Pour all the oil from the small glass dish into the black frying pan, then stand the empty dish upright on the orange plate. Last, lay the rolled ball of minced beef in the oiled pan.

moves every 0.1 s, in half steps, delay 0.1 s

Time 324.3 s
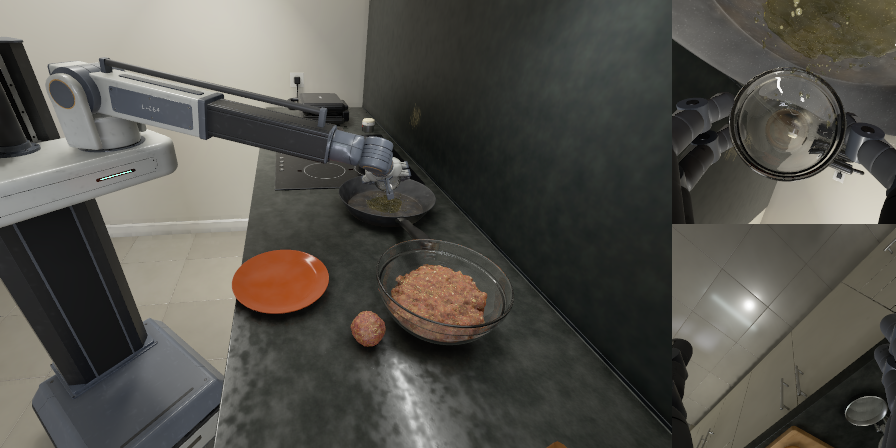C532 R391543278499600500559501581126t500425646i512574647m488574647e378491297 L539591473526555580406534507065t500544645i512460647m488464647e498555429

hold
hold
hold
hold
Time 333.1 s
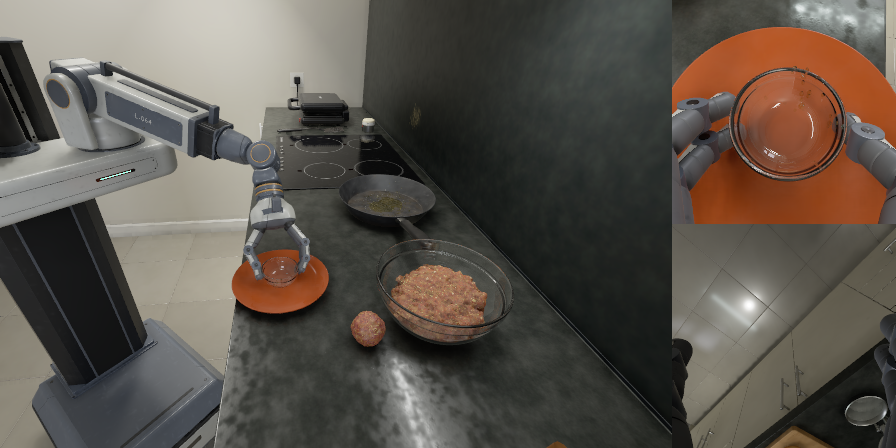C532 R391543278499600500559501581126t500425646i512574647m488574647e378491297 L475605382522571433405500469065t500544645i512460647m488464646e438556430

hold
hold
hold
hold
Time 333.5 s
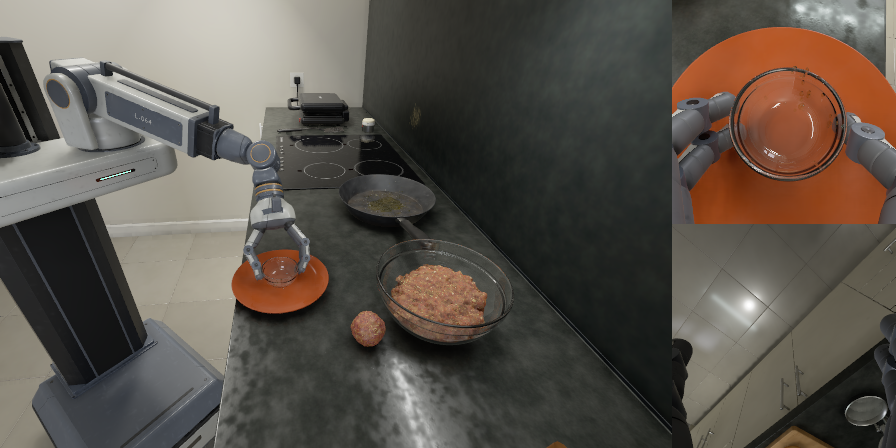C532 R391543278499600500559501581126t500425646i512574647m488574647e378491297 L475605382522571433405500469065t500544645i512460647m488464646e438556430

hold
hold
hold
hold
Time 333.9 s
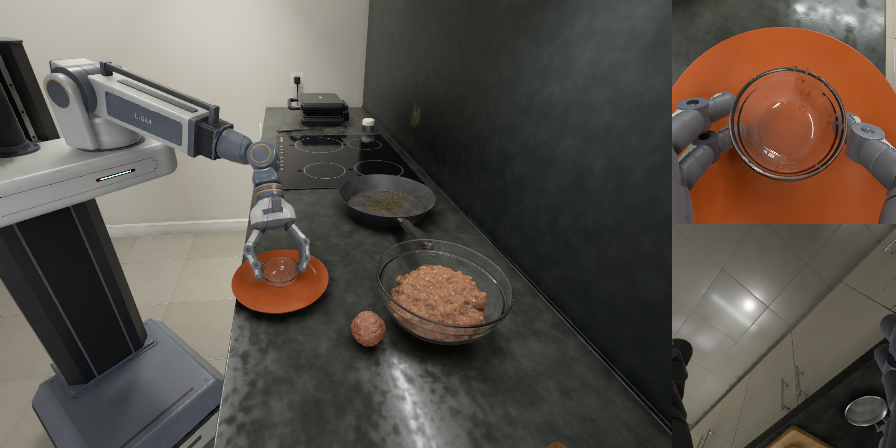C532 R391543278499600500559501581126t500425646i512574647m488574647e378491297 L475605382522571433405500469065t500544645i512460647m488464646e438556430

hold
hold
hold
hold
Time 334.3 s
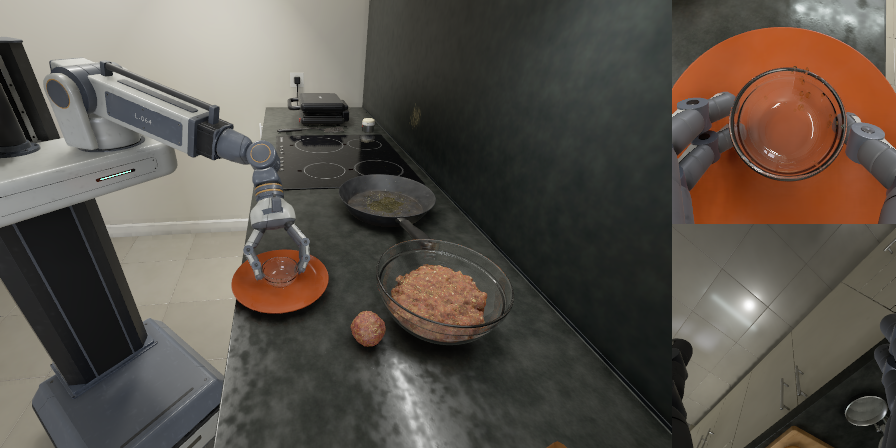C532 R391543278499600500559501581126t500425646i512574647m488574647e378491297 L475605382522571433405500469065t500544645i512460647m488464646e438556430

hold
L498504500
L498510500
hold
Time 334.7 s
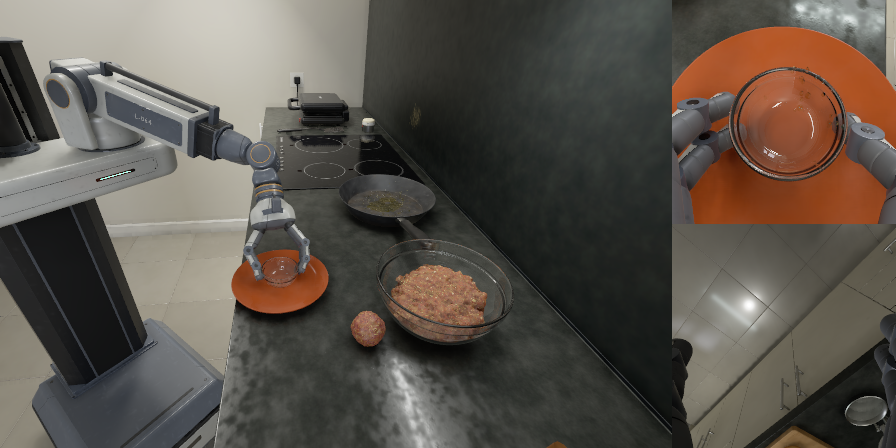C532 R391543278499600500559501581126t500425646i512574647m488574647e378491297 L475606382522570433405500469064t500544645i512461647m488465646e438557430

hold
hold
hold
hold
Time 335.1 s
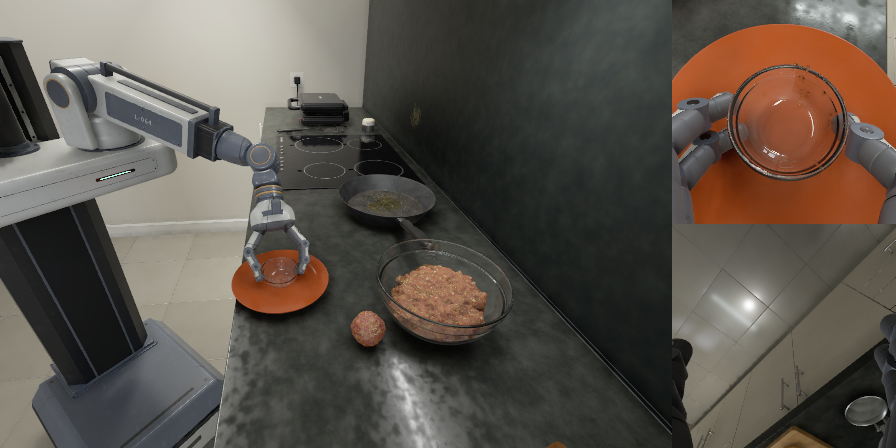C532 R391543278499600500559501581126t500425646i512574647m488574647e378491297 L475606382522570433405500469063t500543645i512461647m488465646e438557430

hold
hold
hold
hold
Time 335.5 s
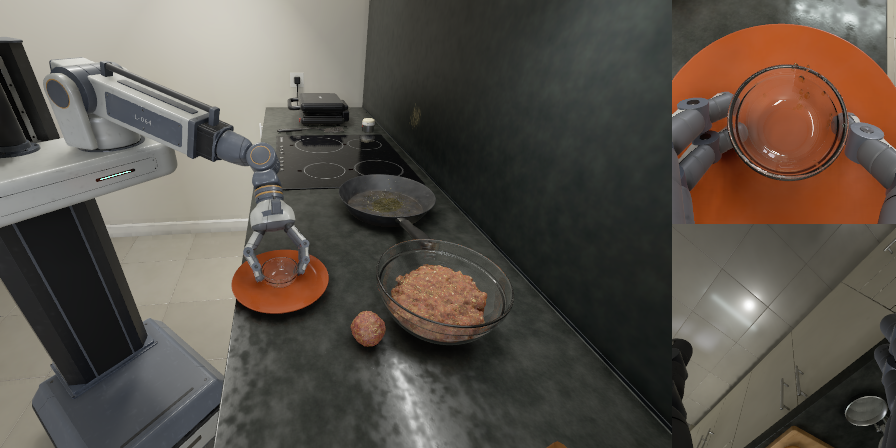C532 R391543278499600500559501581126t500425646i512574647m488574647e378491297 L475606382522570433405500469063t500543645i512461647m488465646e438557430

hold
hold
hold
hold
